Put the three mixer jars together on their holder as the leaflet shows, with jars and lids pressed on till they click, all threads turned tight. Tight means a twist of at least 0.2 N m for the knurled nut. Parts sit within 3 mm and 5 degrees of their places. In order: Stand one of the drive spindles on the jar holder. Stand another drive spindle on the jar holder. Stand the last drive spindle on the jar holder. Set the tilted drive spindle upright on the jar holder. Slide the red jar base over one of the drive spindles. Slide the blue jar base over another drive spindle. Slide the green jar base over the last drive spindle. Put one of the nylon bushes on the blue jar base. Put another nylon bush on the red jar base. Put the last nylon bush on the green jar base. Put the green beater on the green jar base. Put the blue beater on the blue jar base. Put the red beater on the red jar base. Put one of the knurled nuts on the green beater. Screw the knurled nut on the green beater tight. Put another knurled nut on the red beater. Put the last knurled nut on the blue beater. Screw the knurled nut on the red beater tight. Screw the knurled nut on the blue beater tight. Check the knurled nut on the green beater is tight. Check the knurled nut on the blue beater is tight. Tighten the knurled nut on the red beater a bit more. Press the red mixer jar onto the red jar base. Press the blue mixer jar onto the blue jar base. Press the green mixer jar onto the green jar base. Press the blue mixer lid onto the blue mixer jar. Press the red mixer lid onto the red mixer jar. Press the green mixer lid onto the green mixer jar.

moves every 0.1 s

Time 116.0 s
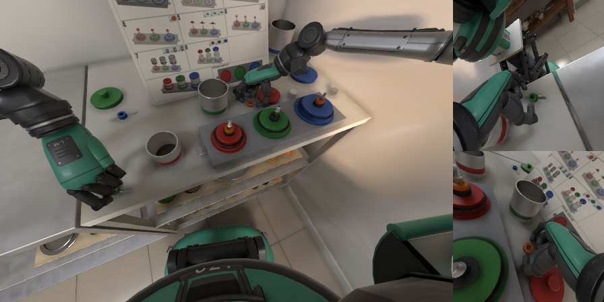C559 R520586342494598483406500534022t517521606i517573608m506543574r490541566l479540559e600517284 L436579272500600500448500585022t516479607i517428608m506457574r490459566l479461560e373539233

Rt501505500i501495500
R501500499501498500500i501495500
Ri500495500
Ri500495500
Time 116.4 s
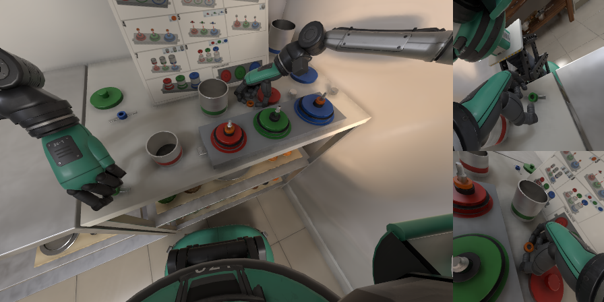C559 R520586341495599484405500531015t517526606i517567608m506543574r490541566l479540559e600517284 L436579272500600500448500585022t516479607i517428608m506457574r490459566l479461560e373539233

R499500500t500502500i501495500
Rt500503500i501495500
Rt500502500i500497500
Rt500501499i500498499
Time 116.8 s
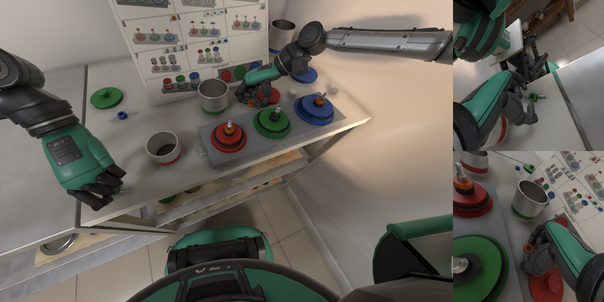C559 R520586341495599484405500532011t517527607i518563608m506543574r490541566l479540559e600517284 L436579272500600500448500585022t516479607i517428608m506457574r490459566l479461560e373539233

R500498500t500503498i500496497m500500497r500500497l500500498
R501488499e501493498
R501474498t500504499i501495498m500500497r500500497l501500497e503487495
R504459490500501500500m500500497r500500497e509485489
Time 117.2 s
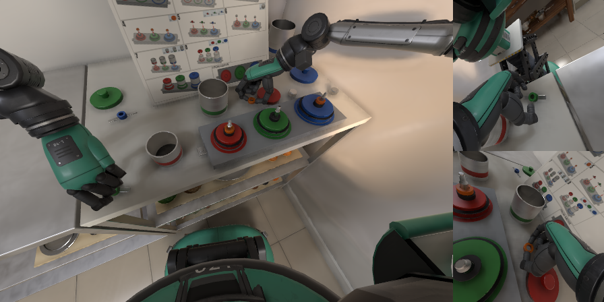C559 R520581341495599484405500532010t518529606i518563608m506543571r490541563l479540557e601514283 L436579272500600500448500585022t516479607i517428608m506457574r490459566l479461560e373539233

R509452481m500500497r500500497l501501498e517485481
R516454470t500502499i501495498m500500497r500500497l500500498e524491471
R520462461m500500497r500500497l500500498e528495464
R520473459499501500500t500503499i501494498m500500497l500500498
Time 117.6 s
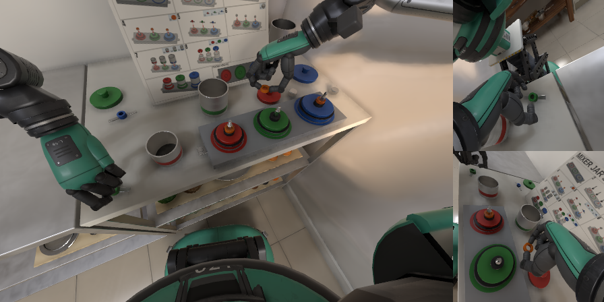C559 R525564332495599485405500533010t518529607i518563608m506543568r490540560l479540554e610510271 L436579272500600500448500585022t516479607i517428608m506457574r490459566l479461560e373539233

R518480464m500500497r500501498l500501498
R513490473t499503498m500501498r500501498
R509499482m500501498l500501499
R504506491r499501498l500501499
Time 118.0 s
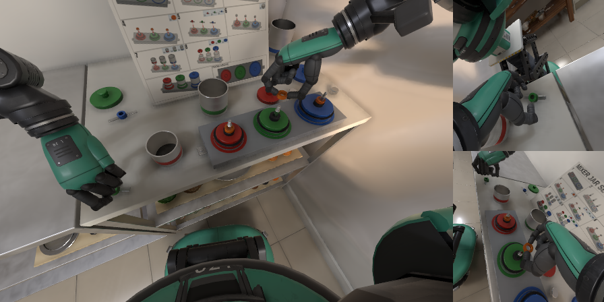C559 R531558317494599484406500534010t518529607i518563608m506544564r490541557l479541552e617514260 L436579272500600500448500585022t516479607i517428608m506457574r490459566l479461560e373539233

R502508497
R500508500
R500506500
R500503500
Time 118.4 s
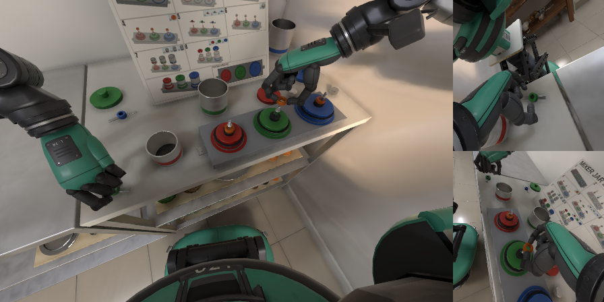C559 R532561317494599484406500533010t518529606i518563608m506544563r490542556l478542551e618515260 L436579272500600500448500585022t516479607i517428608m506457574r490459566l479461560e373539233

hold
hold
R500505500501501499500 L502508498500499501500
R501511501502501499500 L504516497500498501500
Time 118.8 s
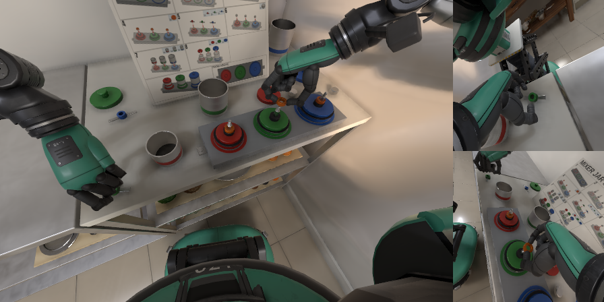C559 R532562317495599484406500534010t518529606i518563608m506544563r490542556l478542551e618515260 L436580271500600500447500585022t516479607i517428608m506457574r490459566l479461560e373539233

R501514501 L503517498
R500513501 L501514499
R500513500 L500508500
R500513499 L500503499
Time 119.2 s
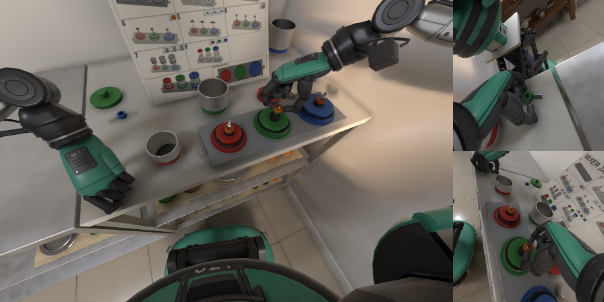C559 R532568317495599485406500534010t518529606i518563608m506544563r490542556l478542551e618516260 L437586271500600500446500584022t516479607i517428607m506457574r490459566l479461560e373541233

R500512500
R500511500
R500507500
hold
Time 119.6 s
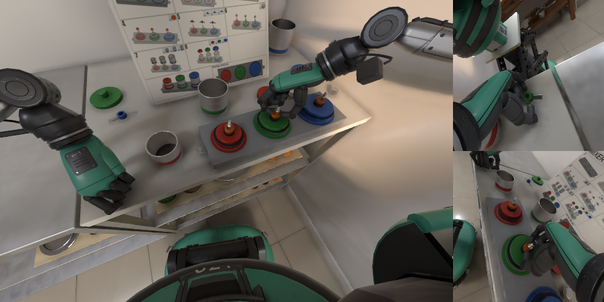C559 R532572317495599485406500534010t518529606i518563608m506544563r490542556l478542551e618517260 L437586271500600500446500584022t516479607i517428607m506457574r490459566l479461560e373541232

Rt500502499r500501500
R500500500500500499500i501494497 Li499499501
hold
hold
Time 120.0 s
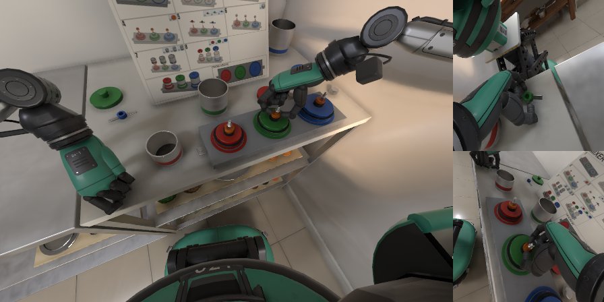C559 R532572317496599486406501534010t518529607i518563608m506544563r490543556l478542551e618517260 L437586271500600500446500584022t516479607i517428607m506457574r490459566l479461560e373541233

R500500500500499500500t499501499i500496498 L500500501500499500500t501497500i500502501
R500500500500498500500t500501500i500499500 L500500501500498500500t501495500i501504501
Rt500499500i500501500 L500500501500498500500i501505501
Rt500498500i500501500 Lt500497500i500505500
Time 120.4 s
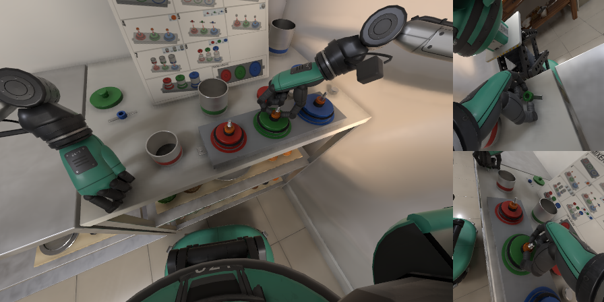C559 R532572317496599485405501533011t518529607i518564608m506544563r490543556l478542551e618517261 L437586271499600500445500583016t517475607i517432608m506457574r490459566l479461560e373540232

Rt500498500i500502500 Lt500498500i500505500
R500498500t500497500i500502500 Li500505500
R500487500t499494501i499507500m500500502r500499501l500499501 Lt500498500i500505500
R499474500t499494500i499508500m500499506r500499504l500500503e499492498 Lt500499500i500501500
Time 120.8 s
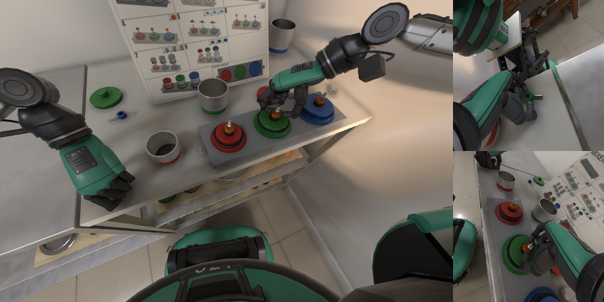C559 R532570317496599485405501532017t518525607i517567608m506544564r490542557l478542551e618517261 L437586271500600500444500583012t517473607i518437608m506457574r490459566l479461560e373540232

R496464501i499505500m500499507l500499504e497488502 Lt500499499i500501499m500500499l500500499
R490461504501500500500t499499499m500499507r500499507l501497504e493483507 Lt501496498i501504498m500500497r500500497l500500497
R477463511502500500500m500500505l501498504e486479518 Lt500497498i500503498l501500497
R465466517502500499500r500499504l501499504e477475528 L500498500t500498499i500503499m500500497r500500497
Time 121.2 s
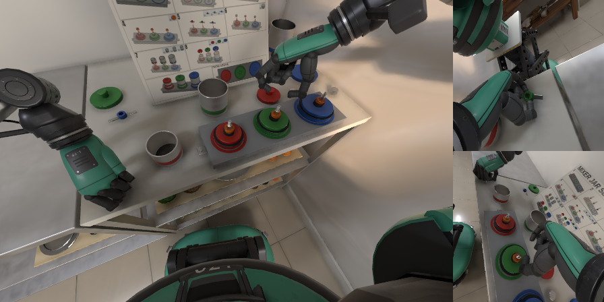C559 R527555320496599487406501533022t517521606i516573608m506543572r490541564l479539557e615510264 L437586271499600500445500583010t518471606i518437607m506457572r490460564l479461557e373540232

R457467521503501499500r500500502l500500502e470470531 L500487500t500499500i500503500m500500497r500500497l500499498
R455467522503501499500m500500501l500500502e465470530 L502474501500499500500m500500497
R454465522504501500500r500500501e462471527 L510462505500498500500r500499498
R454467522504501500500 L521459509500496500500
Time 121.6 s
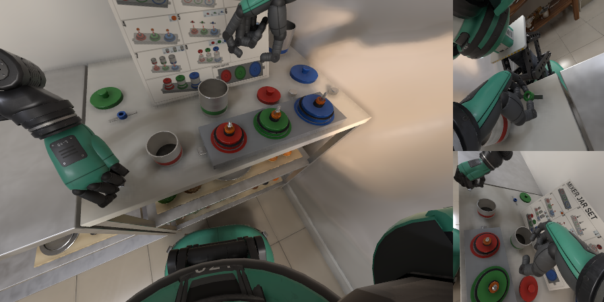C559 R509541329498600491406501534022t517521606i516573608m506543574r490540566l478539560e601498277 L439576272500600500443500582010t518471607i518437608m506456568r490459561l479460555e373539235

R455465523504501500500 L534465516499494500500
R455466523504501499500 L545475522499493500500i501504498l500500499e522506548
R455467523504501499500 L551484526500493500500t500498499m500499499r500500499l500499499e529505551
R455466522504501500500 L554488527501493500500i501505497m500499498r500499498l500499498e533503549
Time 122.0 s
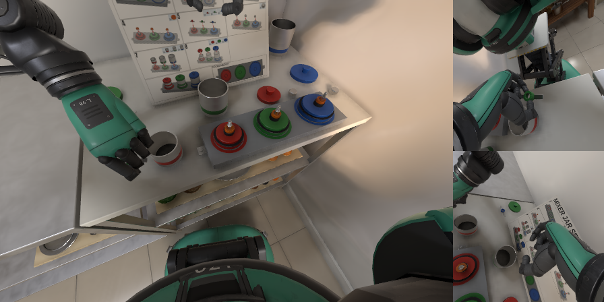C559 R490526339500600496406501535022t517521606i516573608m506543574r490540566l478539560e581489286 L456565280499600500436500577010t518471607i518437608m506456568r490459560l478460554e382541254

R457468520503501500500 L555489526500493499500t500497498m500500497e537502546
R462472519503501500500 L555490527500493499500m500500497r499499498l500499498e539499542
R470478516 L555490527501493500500r499499498l500499498e541495538
R480484511 L555490527501493500500m500499498r500499498e543493534
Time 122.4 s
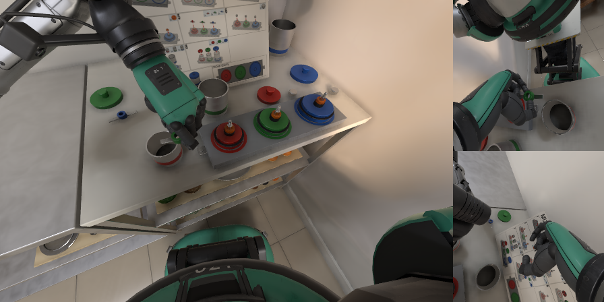C559 R475515347500600499407500536022t517521606i516573608m506543574r490540566l478539560e561485290 L476561290499600499430500571010t518471606i518437608m506456565r490458558l478459552e399541272

R490492505501500500500 L556490527501493499500e544491530
L556491528501493499500e546488527
R501499500 L555491528501493499500
L555490528501493500500
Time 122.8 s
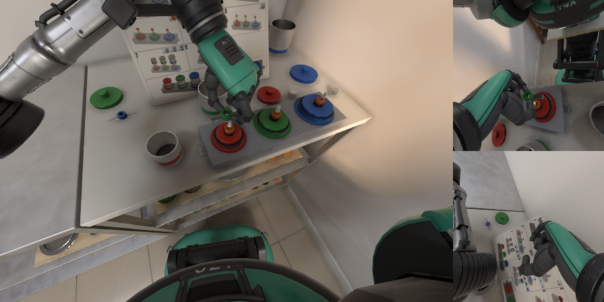C559 R471513349500600500407500536022t517521606i516573608m506543574r490540566l478539560e556485290 L502556303499600499422500563010t518471606i518437608m506455563r490457556l478458551e419536284

L555490527502493500500
L553491527502493499500
L547495524501494499500e544481506
L538501520501495499500e535478503
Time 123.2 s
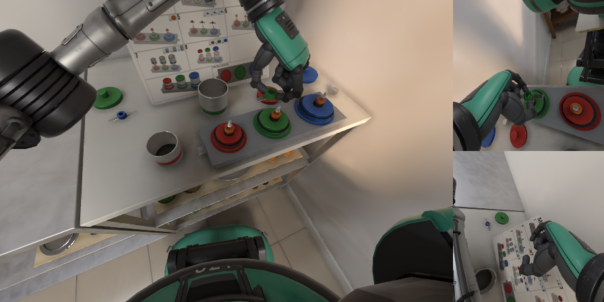C559 R471512349500600500407500536022t517521606i516573608m506543574r490540566l478539560e556485290 L524552313499600498417500555010t518471606i518437608m506455563r490457556l478458551e440529288

L526511514e521485500
L514519509502498499500e509494500
L505520505e501500501
L501514503t499499499i501505498e497500500
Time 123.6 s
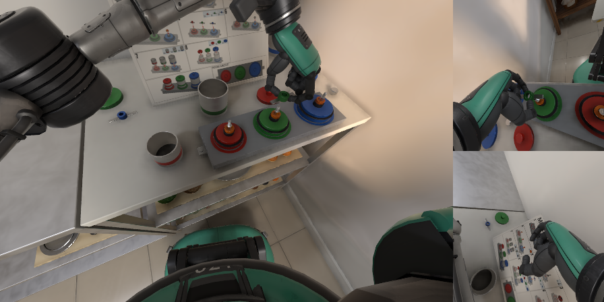C559 R471513349500600500407500536022t517521606i516573608m506543574r490540566l478539560e556485291 L532558317499600499415500553010t518471606i518437608m506455563r490457556l478458551e446525288

L500508501t499500500i501503499m500500501r500500501e497498500
L500505500m500501503r500501502l501501502e498497500
Lt499500499
L499501500m500501503r500501502l501501502
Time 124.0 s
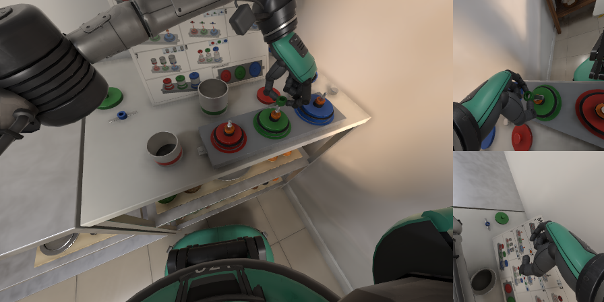C559 R471513349500600500407500536022t517521606i516573608m506543574r490540566l478539560e556485290 L532561318500600500415500553010t517471607i518437608m506456565r490458558l478459552e445524288

hold
hold
L500504499500498501500
L500510498499496501500e495499500
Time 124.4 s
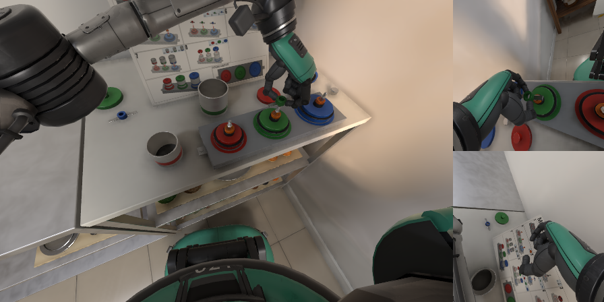C559 R471513349500600500407500536022t517521606i516573608m506543574r490540566l478539560e556485290 L532562318499600500414500552010t517472606i518437608m506456567r490458559l479459554e445525288

L500513499e495499500
L500513500e497500500
L500513500
L499511500
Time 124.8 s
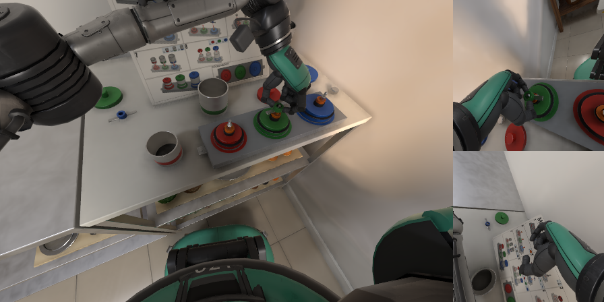C559 R471512349500600500407500536022t517521606i516573608m506543574r490540566l478539560e556485290 L532567317499600499413500550010t517472606i518437608m506456567r490458559l479459554e444524288

L499507500
L499504500
hold
hold
